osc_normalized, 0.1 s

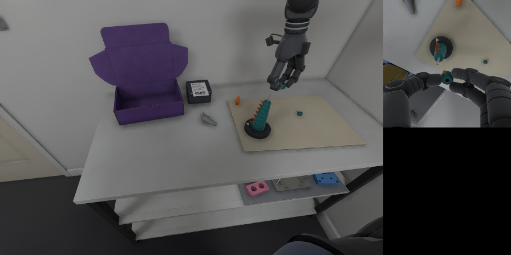R 594 -447 237, -11 -9 -99, 43 -90 4, 15, tips 0 -21 159, 15 17 160, -15 15 160. Base. Camera 133 -23 594, 67 -14 -73, -21 -98 0

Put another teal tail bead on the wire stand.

[-0.007, 0.036, -0.006, 0.000, 0.000, 0.052, 1.00, 0.000, 0.000, 0.000, 0.000, 0.000, 0.000, 0.000, 0.000, 0.000, 0.000, 0.000, 0.000]
